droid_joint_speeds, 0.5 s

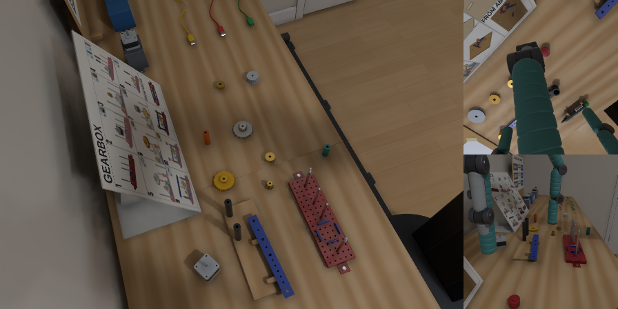R joints -1 -28 35 96 -15 58 14, 559 192 198, 0 0 -100, 0 -100 0, 128. Torso joints 824. Base. Camera 668 90 868, -12 -48 -87, -94 32 -5

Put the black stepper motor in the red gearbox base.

[0.02, 0.00, -0.01, 0.02, 0.01, -0.01, -0.02, 0.00, 0.000, 0.000, -0.055, 0.000]
